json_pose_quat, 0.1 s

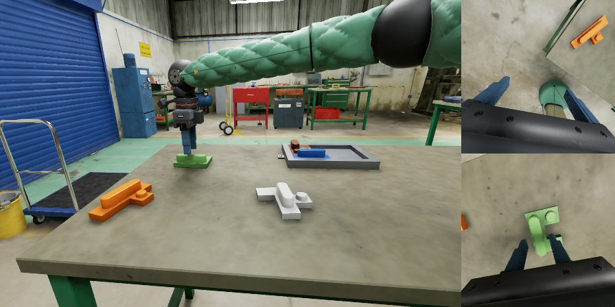R 959 91 61, 0 0 -100, 91 -40 0, 43. L 611 427 238, 0 0 -100, 0 -100 0, 110. Camera 282 138 262, 92 -24 -32, -26 -97 -3
{"right": {"position": [0.959, 0.091, 0.061], "rotation": [0.000, -0.838, -0.546, -0.001], "gripper": 0.043}, "left": {"position": [0.611, 0.427, 0.238], "rotation": [0.001, 1.000, 0.000, 0.000], "gripper": 0.110}}

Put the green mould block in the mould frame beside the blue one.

{"right": {"position": [0.959, 0.091, 0.048], "gripper": 0.042}}
